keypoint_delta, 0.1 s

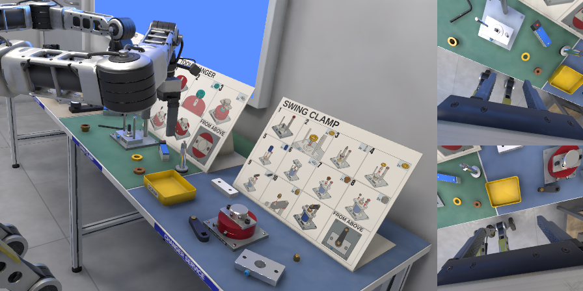R -107 348 907, 0 100 0, 61 0 -79, 110. L -254 381 1145, -1 100 0, 76 1 -65, 57. Base. Camera 567, 5 40 92, 99 -12 0

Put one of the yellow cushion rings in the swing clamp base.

L534540493497500505503501494
